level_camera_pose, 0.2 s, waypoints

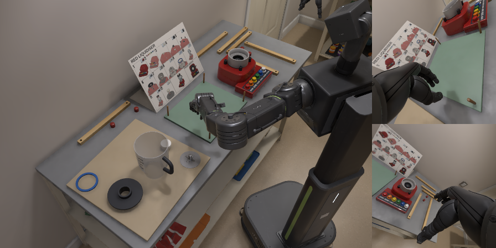R 543 765 1358, 0 100 0, -68 0 73, 81, tips 13 -10 103, 18 89 104, 3 90 105, -11 90 102, -24 88 86. L 49 1066 1019, 0 100 0, 23 0 -97, 20, tips 12 -23 104, 20 -56 106, 5 -56 105, -8 -34 56, -18 -33 50. Base. Camera 2051, -1 74 67, 100 1 0
R636691590500600500432500573081t500500500i500500500m500500500r500500500l500500500 L512767505500600500523500403020t500500500i500500500m500500500r500500500l500500500 B500500500

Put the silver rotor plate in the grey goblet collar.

L504777478500600500532499405021i499500500m500501500r500500499
